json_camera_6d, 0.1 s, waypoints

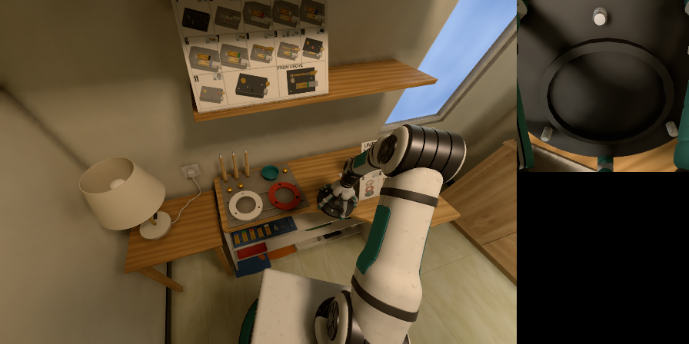R 388 148 933, 0 66 75, -3 -75 66, 158, tips 0 -88 146, 87 -26 146, 55 76 145, -51 76 145, -85 -25 147. Camera 817, 0 -66 -76
{"arm": {"position": [0.388, 0.148, 0.933], "rotation": [-1.000, 0.026, -0.017, -0.031, -0.753, 0.657], "gripper": 0.158, "thumb": [0.000, -0.088, 0.146], "index": [0.087, -0.026, 0.146], "middle": [0.055, 0.076, 0.145], "ring": [-0.051, 0.076, 0.145], "little": [-0.085, -0.025, 0.147]}}

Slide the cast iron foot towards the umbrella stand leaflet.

{"arm": {"position": [0.387, 0.151, 0.930], "rotation": [-0.999, 0.027, -0.029, -0.039, -0.759, 0.650], "gripper": 0.152, "thumb": [0.000, -0.079, 0.148], "index": [0.073, -0.022, 0.150], "middle": [0.046, 0.064, 0.149], "ring": [-0.043, 0.064, 0.149], "little": [-0.071, -0.021, 0.150]}}
